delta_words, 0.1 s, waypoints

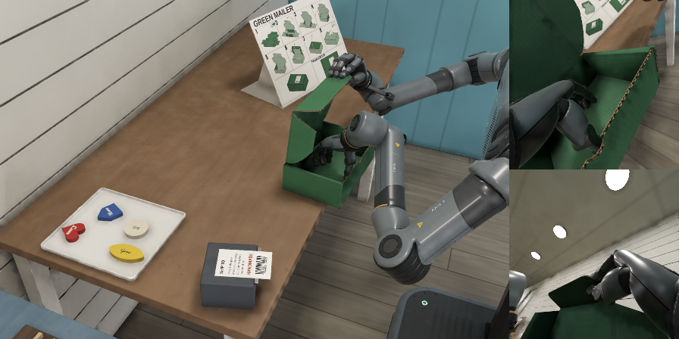R 234 654 1283, -63 0 -78, -8 -100 6, 0, tips 17 42 123, 24 55 126, 6 53 124, -13 50 122. L 232 884 1190, -1 100 1, 55 1 -84, 71, tips 16 -3 123, 28 -91 125, 6 -90 124, -17 -92 121. Base. Camera 1682, 0 60 80, 100 -1 0

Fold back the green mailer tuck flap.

R left 6 down 23 away 2 tipaway 9 tipleft 13 open 1t504534480i498469484m500489494r501490495 L left 1 down 11 near 1 tipaway 0 close 1t501498501i500502500m500499501r500499500 B500500500
